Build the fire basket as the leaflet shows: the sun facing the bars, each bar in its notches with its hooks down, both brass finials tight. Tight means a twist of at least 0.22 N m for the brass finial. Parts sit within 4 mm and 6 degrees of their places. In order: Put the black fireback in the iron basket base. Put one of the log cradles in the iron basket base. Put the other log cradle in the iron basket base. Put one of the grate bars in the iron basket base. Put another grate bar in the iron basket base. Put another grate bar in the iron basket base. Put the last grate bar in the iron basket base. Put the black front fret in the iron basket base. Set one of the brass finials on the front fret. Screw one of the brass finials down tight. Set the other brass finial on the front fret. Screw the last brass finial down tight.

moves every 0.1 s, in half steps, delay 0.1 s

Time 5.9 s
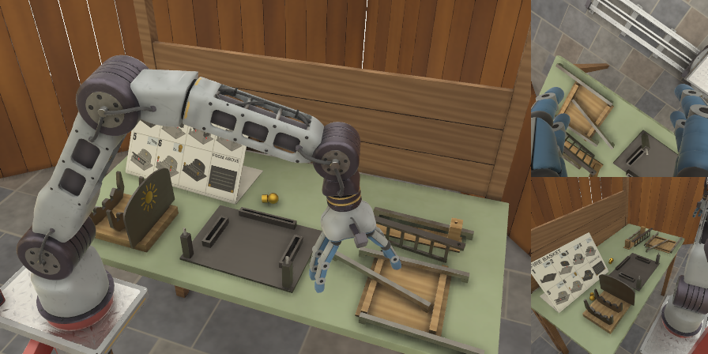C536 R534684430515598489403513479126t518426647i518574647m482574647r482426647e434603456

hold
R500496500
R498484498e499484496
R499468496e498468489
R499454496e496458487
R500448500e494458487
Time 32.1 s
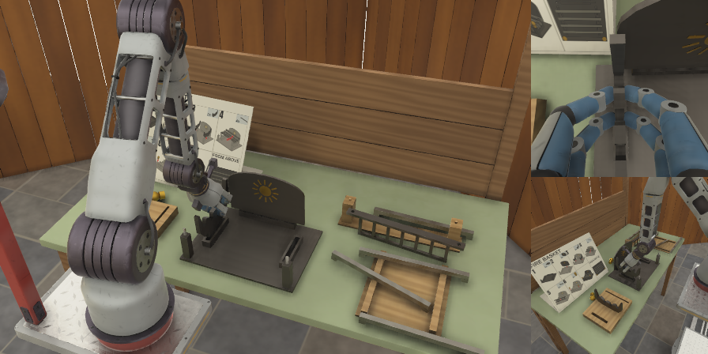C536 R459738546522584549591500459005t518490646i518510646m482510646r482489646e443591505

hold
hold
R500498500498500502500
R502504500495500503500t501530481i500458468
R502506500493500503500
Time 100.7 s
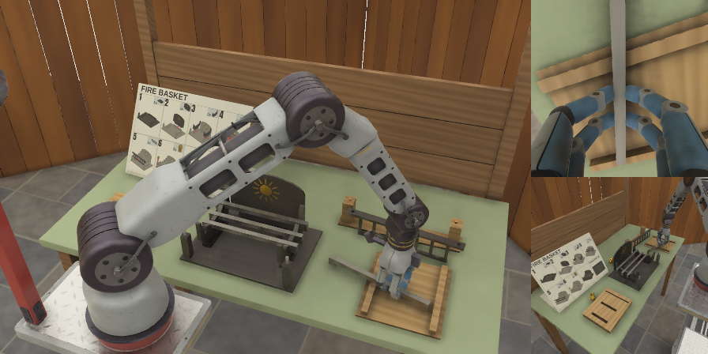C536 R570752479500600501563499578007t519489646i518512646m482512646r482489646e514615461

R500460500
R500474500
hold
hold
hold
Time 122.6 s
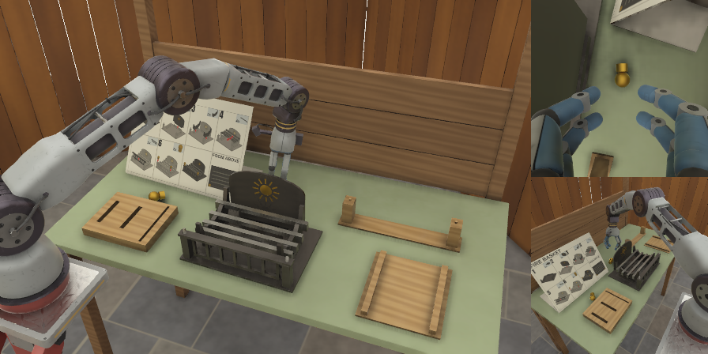C536 R503732574485599501515501599044t518470647i518530646m482529646r482470646e443631519

R504570503
R502550500
R500524500
hold
R500500500
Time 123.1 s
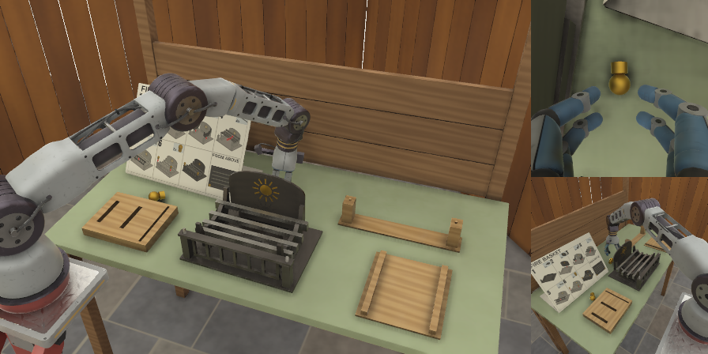C536 R504746575485599502514500599044t518470647i518530646m482529646r482470646e446642522

hold
R500502500
R500512500500502500500
R498526500498504498500
R498538500498504498500
R496540499
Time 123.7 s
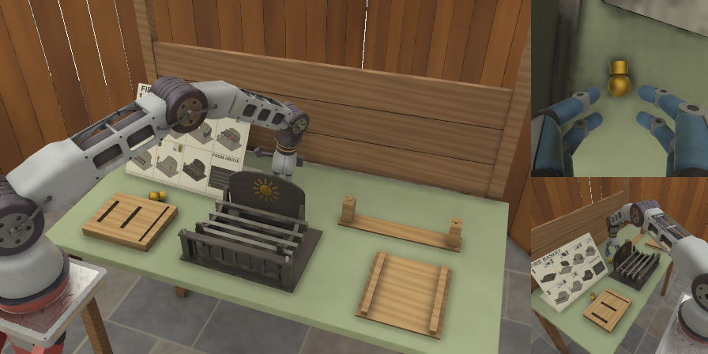C536 R503750575486599502516500599044t518470647i518530646m482529646r482470646e446644522

R498536500500502500500
R498526500
hold
R500504500
hold
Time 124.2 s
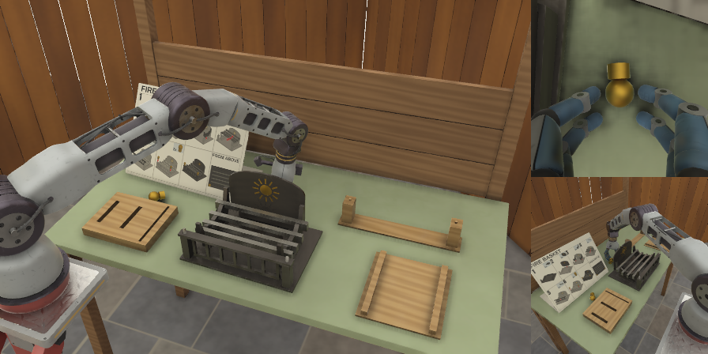C536 R503757575486599502517501599044t518470647i518530646m482529646r482470646e447649523

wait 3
Rt500504500i500497500m500497500r500503500
Rt500507500i500494500m500493500r500506500
Rt500510500i500490500m500490500r500509500
Rt500511500i500489500m500489500r500511500
Rt500502500i500494500m500495500r500510500
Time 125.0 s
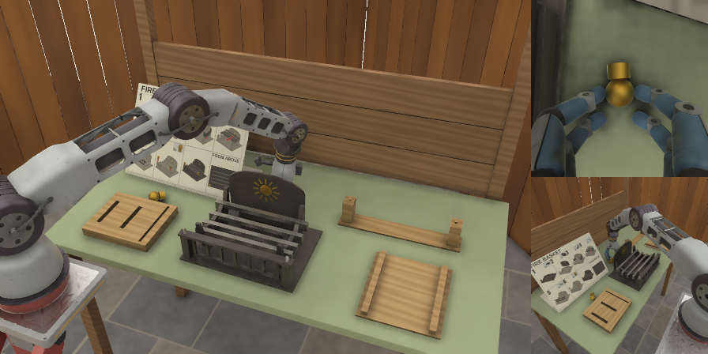C536 R503757575486599502517501599031t518478647i518524647m482522647r482476646e447649523

Rt500499499i500501499m500495500r500504500
Rt500504499i500497499m500499500r500499500
Rt500512497i500488497m500490497r500507498
Rt500518494i500478493m500482492r500517493
Rt500520492i500471489m500477489r500523490
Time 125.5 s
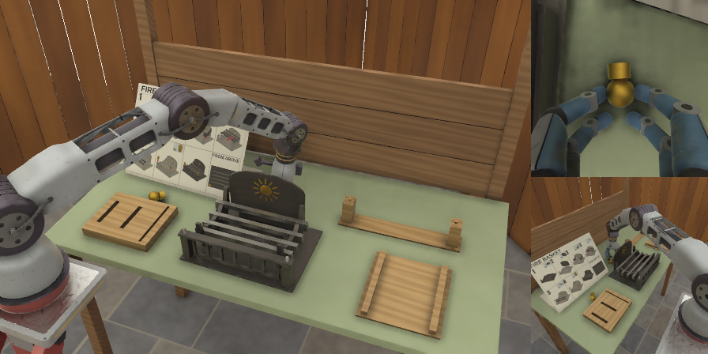C536 R503757575486599502517501599029t518480647i518524647m482513645r482485645e447649523

R500490500m500484492r500517492
R500470500i500471489m500489495
R500440500i500471488
R500412500
R500390500502500500500
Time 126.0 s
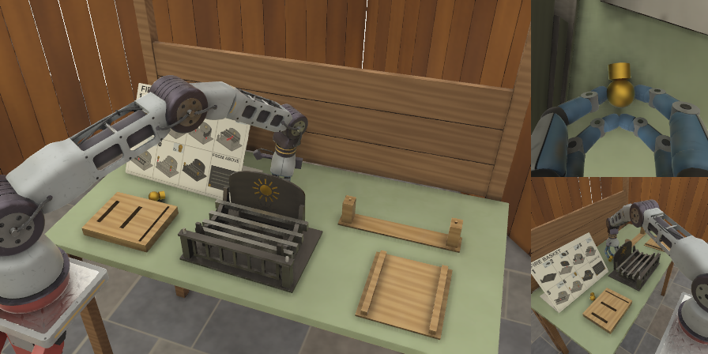C536 R503751575486599502517500599027t518481647i518524647m482505642r482493642e446644522

R498376498504500499500
R492372490513506498500
R478380478527512497500
R464398465536518494500
R453422455539526489500
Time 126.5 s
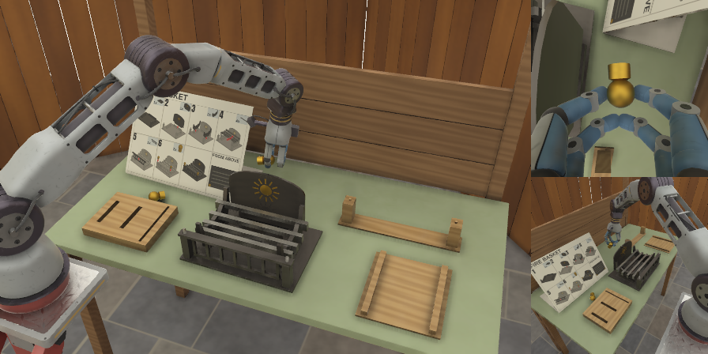C536 R500717572490598517522486596027t518480647i518524647m482505642r482493642e440617514

R444442449537534484500
R433456441531538477500
R424468437521542471500
R418480434508542465500
R417488430495540459500
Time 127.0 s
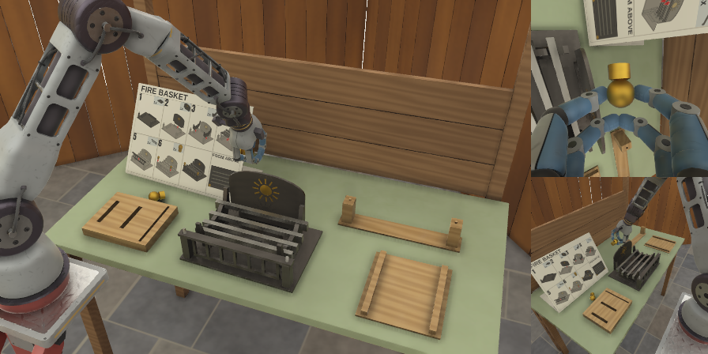C536 R484704559520589542544454577027t518480647i518524647m482505642r482493642e419584496

R415496432486536455500
R414502434480530452500
R416508436470524452500
R420508437460522454500
R425506442451518457500
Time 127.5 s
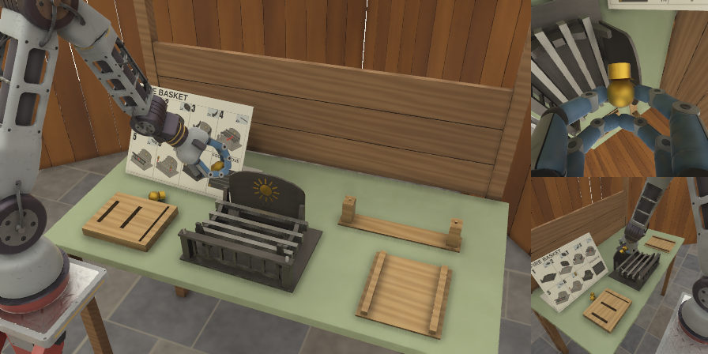C536 R463703540565575515543447573027t518480647i518524647m482505642r482493642e397572495

R430506449446516460500
R437508456442514463500
R442510461439512467500
R442520461438510471500
R444532463440508475500
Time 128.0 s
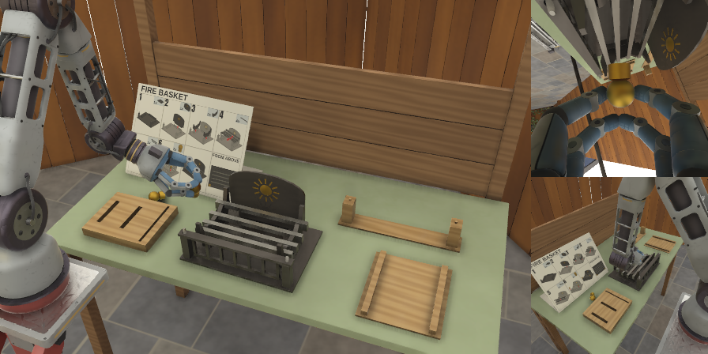C536 R447703525586545475539475589027t518480647i518524647m482505642r482493642e387581517

R458552474452506483500
R476568486469502492500
R491562494484502499500
R496546499
R500524502500500500500
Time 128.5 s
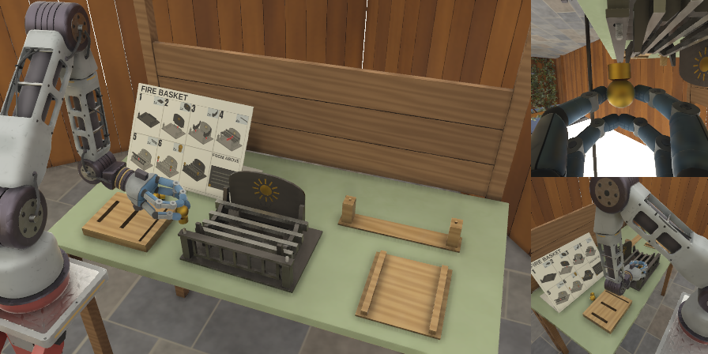C536 R439716519588526460541500591027t518480647i518524647m482505642r482493642e383604542

R500510502
hold
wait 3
R500504500
R500508500502500500500
R498510500
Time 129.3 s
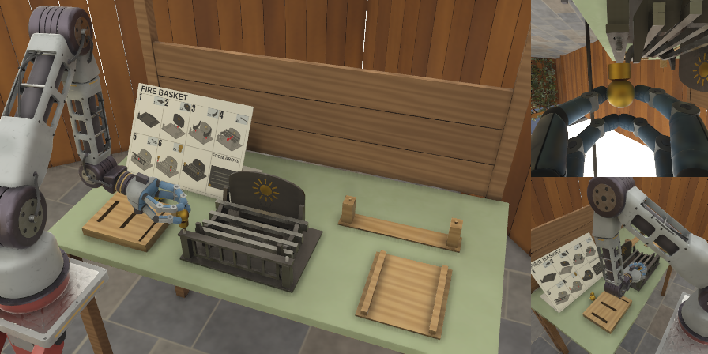C536 R439719519588526461541500591027t518480647i518524647m482505642r482493642e384608544

R498510500502500498500
R498512500502500498500
R500512500502500500500
R500510500
R500510500
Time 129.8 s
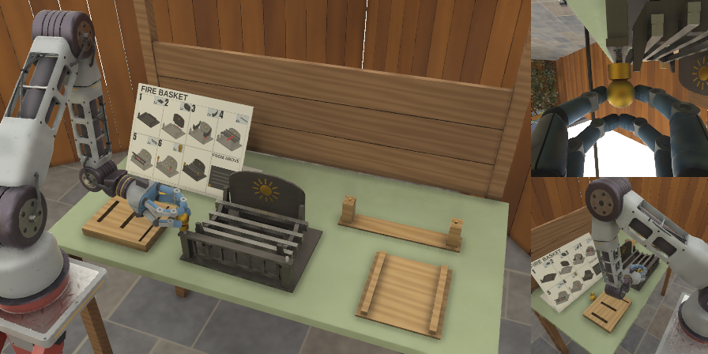C536 R439722519588526461541498591027t518480647i518524647m482505642r482493642e384611546

R500512500
R500512500
R500508500
R500498500
R500498500
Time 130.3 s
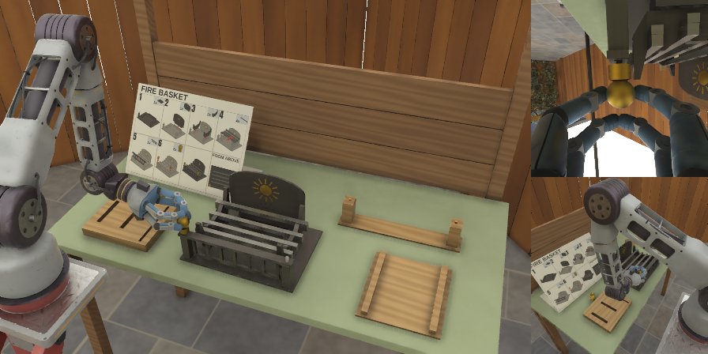C536 R439724519588526461541498591027t518480647i518523647m482505642r482493642e384613548

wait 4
Rt500515495i500477492m500491496r500509496
R500500500t500506499i500491498m500497499r500504499
Rt500499500i500500501m500501500r500499500
Ri500501500
Rt500499499
R500498502i500500499m500501499r500499499
R490488510502496500500t500498500i500502500m500502500r500498500
R482478523501490504500t500494500i500506500m500510502r500490502
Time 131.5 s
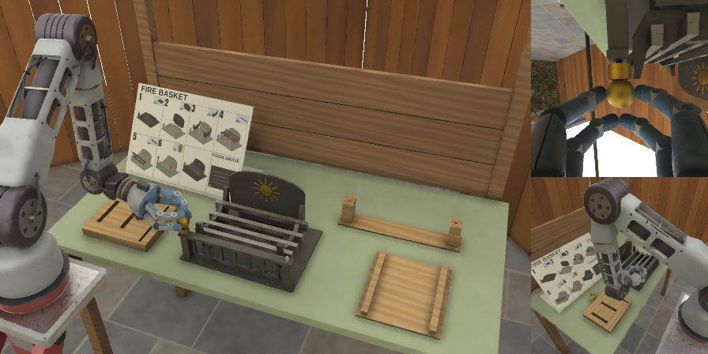C536 R439724519588526461541498591032t518478647i518526647m482506642r482491642e384613547

R485472540501474516500t500492500i500507500m500518504r500484504
R495476552499460530500t500494500i500505500m500518504r500484504
R510484557497452540500t500499499i500501499m500513502r500489502
R526494558494450546500t500501500i500498500m500507502r500494501
R538496550492446545500m500504501
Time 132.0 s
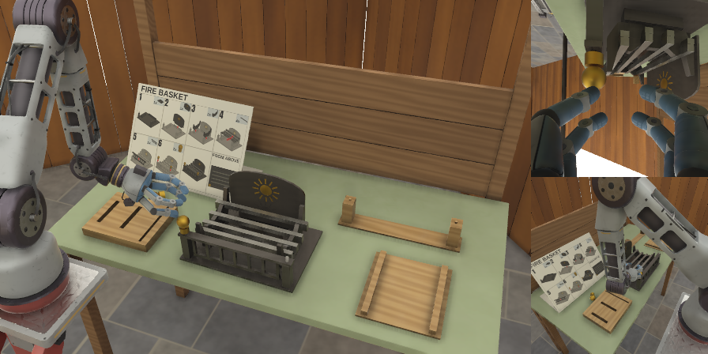C536 R436719529590540481520502598046t518470647i518532647m482523646r482476646e381597537

R544496538488444543500t500501500i500498500r500498500
R545496518483442538500
R544496502480440533500r500499500
R537498486477438528500
R531498477475438524500
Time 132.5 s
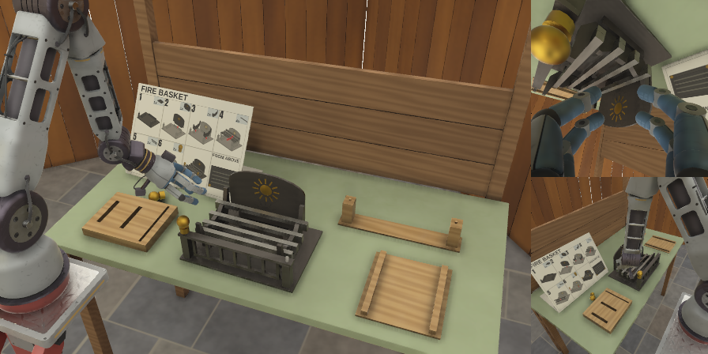C536 R446719540569571514468513594042t518472647i518529647m482528647r482472646e396581512

R518498469474438520500
R508498469472438517500
R499498469469438513500
R493498470470438511500
R487498473470438511500
